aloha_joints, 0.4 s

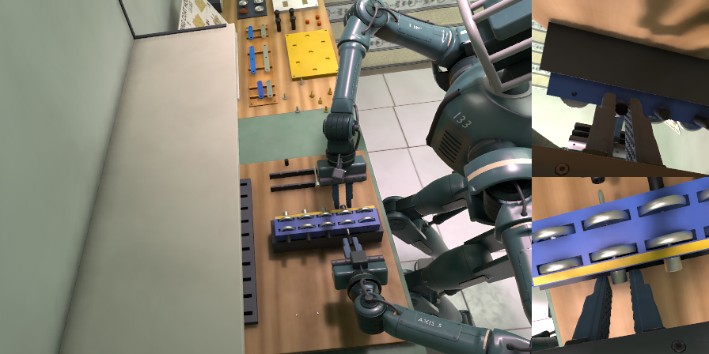R joints 119 -2 -113 92 -51 49 158, 371 146 88, -6 34 -94, 99 17 0, 19. L joints 76 94 -93 115 -21 55 -96, 353 259 85, 16 -92 -35, 99 17 0, 11. Torso joints 249. Base. Camera 397 777 969, 15 -62 -77, -99 -11 -11
[1.318, 1.647, -1.625, 2.014, -0.359, 0.965, -1.677, 0.10, 2.075, -0.029, -1.976, 1.606, -0.896, 0.856, 2.750, 0.17, 0.249, 0.000, 0.000, 0.000]

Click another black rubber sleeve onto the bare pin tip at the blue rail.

[1.318, 1.647, -1.625, 2.014, -0.359, 0.965, -1.677, 0.07, 2.079, 0.004, -1.981, 1.630, -0.898, 0.857, 2.738, 0.17, 0.249, 0.000, 0.000, 0.000]
